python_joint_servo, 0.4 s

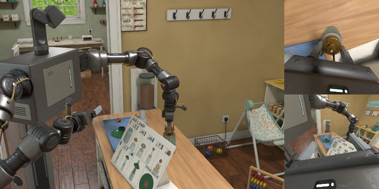R joints 28 50 -26 143 -42 19 -125, 313 -87 1241, -11 99 -7, 94 13 31, 110. L joints 89 48 -120 80 -59 5 -47, 532 454 942, 0 0 -100, 18 -98 0, 57. Torso joints 879. Camera 909 -1031 1712, -33 88 -34, 94 34 -1
right.servo_j([0.493, 0.875, -0.459, 2.488, -0.735, 0.335, -2.176])
right.gripper.move(0.110)
left.servo_j([1.546, 0.843, -2.091, 1.391, -1.038, 0.079, -0.814])
left.gripper.move(0.057)
torso.move(0.879)

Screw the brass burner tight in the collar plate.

right.servo_j([0.497, 0.872, -0.461, 2.485, -0.738, 0.334, -2.174])
left.servo_j([1.583, 0.825, -2.187, 1.399, -0.971, 0.109, -1.696])
left.gripper.move(0.047)
